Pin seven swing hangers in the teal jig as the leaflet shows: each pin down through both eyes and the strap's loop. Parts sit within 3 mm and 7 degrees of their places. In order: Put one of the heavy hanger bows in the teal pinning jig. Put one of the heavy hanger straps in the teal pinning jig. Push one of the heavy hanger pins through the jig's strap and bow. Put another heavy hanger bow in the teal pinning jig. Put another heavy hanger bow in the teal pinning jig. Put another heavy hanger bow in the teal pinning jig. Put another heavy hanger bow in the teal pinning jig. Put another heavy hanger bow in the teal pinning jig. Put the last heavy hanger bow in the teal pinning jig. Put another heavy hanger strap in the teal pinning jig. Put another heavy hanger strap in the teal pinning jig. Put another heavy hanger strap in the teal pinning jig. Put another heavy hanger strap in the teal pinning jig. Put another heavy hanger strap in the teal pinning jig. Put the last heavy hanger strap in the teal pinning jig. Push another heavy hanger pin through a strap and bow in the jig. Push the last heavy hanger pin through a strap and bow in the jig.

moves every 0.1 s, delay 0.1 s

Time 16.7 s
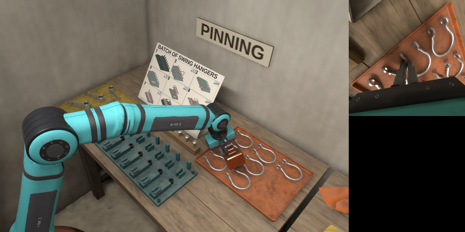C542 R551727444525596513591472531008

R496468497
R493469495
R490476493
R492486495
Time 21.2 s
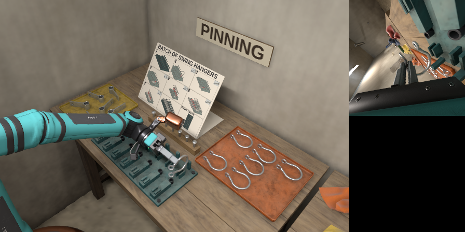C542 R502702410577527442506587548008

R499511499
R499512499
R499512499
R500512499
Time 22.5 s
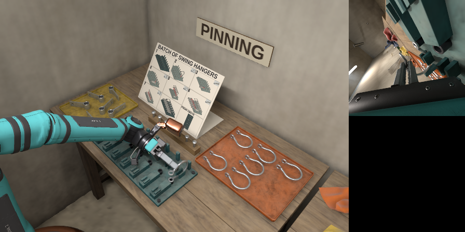C542 R502710410577527442505587548008

hold
R498498500
R494497503
R490494506
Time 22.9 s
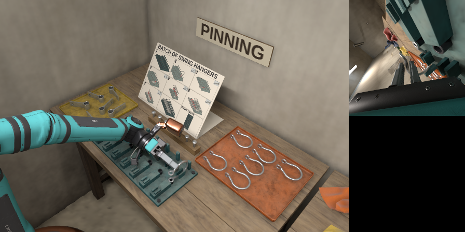C542 R502710410577527442505588548015

R487487509
R484480512501500500505
R481476515
R477477520
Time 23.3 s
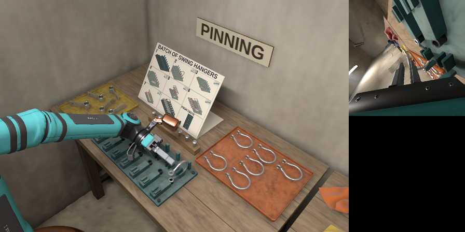C542 R499706413577528442505587548015

R467486530502501501500
R457495540505502503500
R447502549512503507500
R442505554518504511500
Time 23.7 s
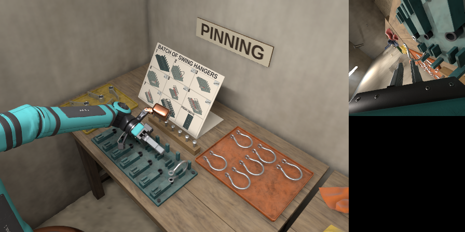C542 R487702423576531442504586551020

R439506556524507515500
R438507557528509519500
R437508558530511521500
R436507559531512522500
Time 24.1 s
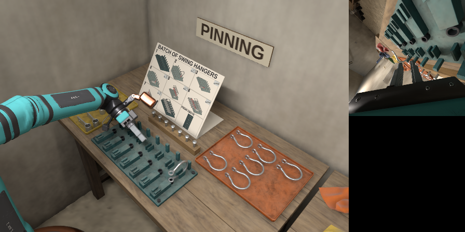C542 R468704441565556448496570571020

R436507559530514523500
R436506559529515524500
R437507559528516525500
R437506559527517525500
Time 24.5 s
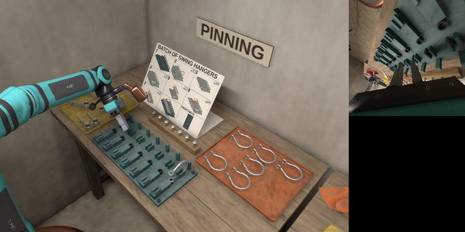C542 R448706460540584463494542590020

R436506559526517526500
R436505560525518527500
R436505559523518528500
R437505559520517527500
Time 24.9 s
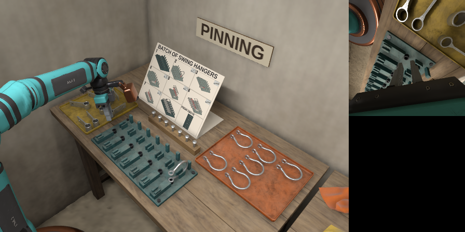C542 R427709479510598484504516599020

R437505559516515523500
R438505559512511519500
R438505559508507513500
R439506558
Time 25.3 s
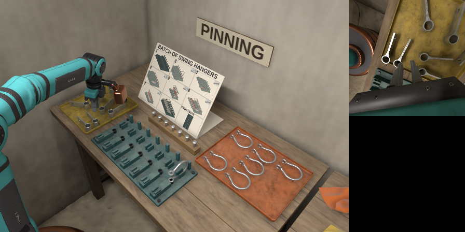C542 R407711498484599501517502599020

R443505554
R449505547
R460505536501501501500
R472506525
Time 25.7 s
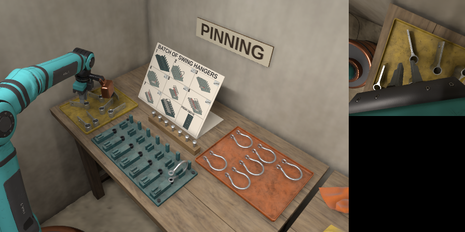C542 R389713515480598503519501598020

R484508514
R492507507
R497505502
R499503500
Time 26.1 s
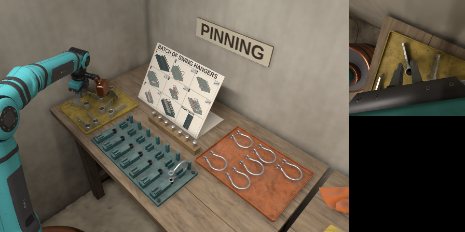C542 R383715520480598504519500598020

hold
R500500499
hold
hold
hold
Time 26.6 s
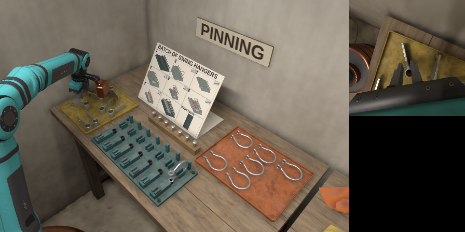C542 R383716520480598504519500598020

R499504499
R498509499
R497516499500499500500
R496520500
R496518499
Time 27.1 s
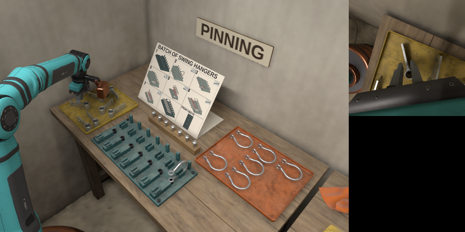C542 R383719520480598504519500598020

R497513500
R498506499
hold
hold
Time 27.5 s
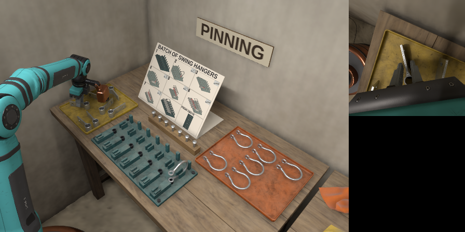C542 R382724521480598504518500598020

R500499499500500500480
hold
hold
hold
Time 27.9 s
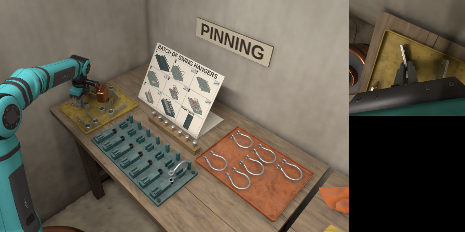C542 R382725521480598504518500598005

R500498499
R500493499
R500485498
R501474497
R502466496
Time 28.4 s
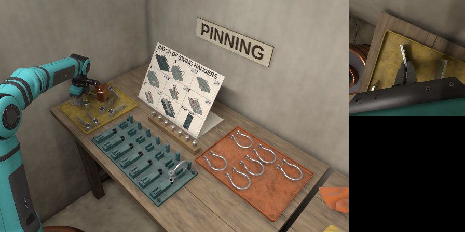C542 R382723521480598503518500598004

R505468493
R508476491
R507486492
hold
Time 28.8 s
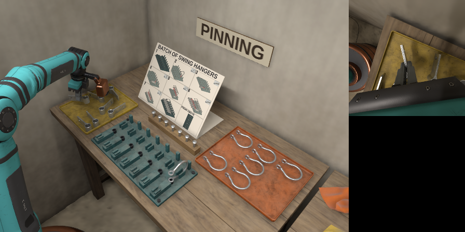C542 R384714519480598504519500598004

hold
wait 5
R500497498
hold
hold
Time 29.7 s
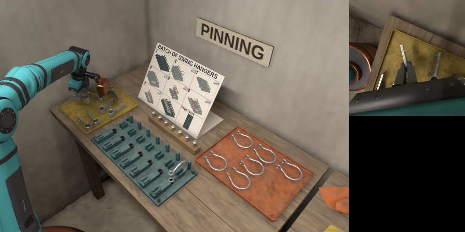C542 R384713518480598503518500598004

hold
hold
R503498494
R508498487
R518498473
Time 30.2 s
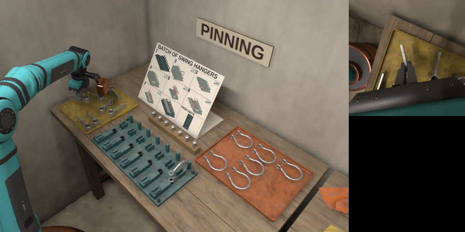C542 R385713518480598503518500598004

R528498460
R538498447500499500500
R544497438500497499500
R548497433500492499500
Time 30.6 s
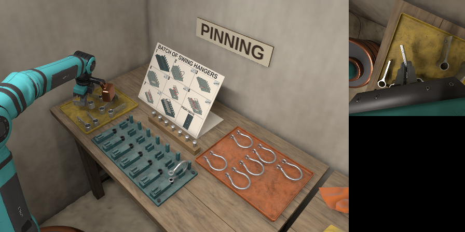C542 R394713505479598504518500598004

R549497431500488498500
R550497430500483498500
R550497430500479498500
R550497430500477498500
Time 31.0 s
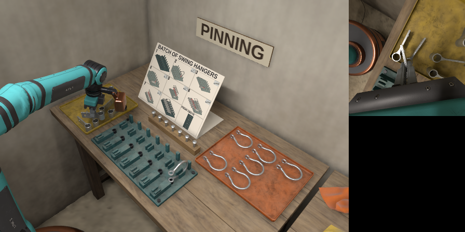C542 R408712486480598502507499600004

R550498430500476498500
R550497429499476498500
R551497429499476499500
R550497429499476499500
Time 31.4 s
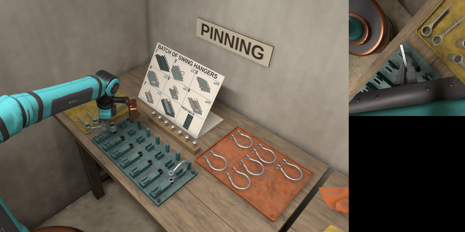C542 R427712461482598497478499598004

R551497430499476499500
R550498429499476500500
R550498429499476500500
R550497429499477500500
